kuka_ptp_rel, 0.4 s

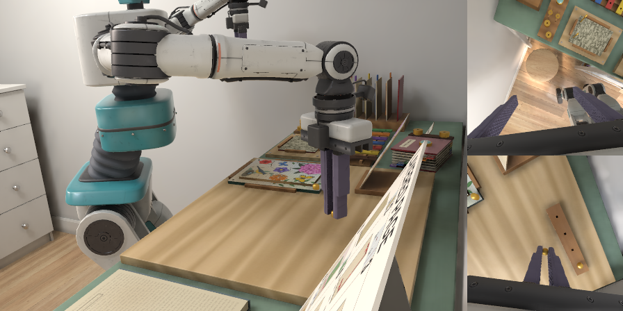R joints 102 78 -109 89 -88 83 -12, 430 -507 870, 1 -1 -100, 39 -92 1, 13. L joints 111 69 -84 114 -72 110 -132, 370 329 1054, 0 0 -100, 0 -100 0, 128. Torso joints 331. Base. Camera 208 -1203 1203, 7 95 -30, 99 -9 -7

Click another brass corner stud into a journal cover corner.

R: PTP_REL {A1 -1.32, A2 2.94, A3 2.28, A4 24.30, A5 -3.42, A6 0.97, A7 21.73}
R: GRIP(0.0)
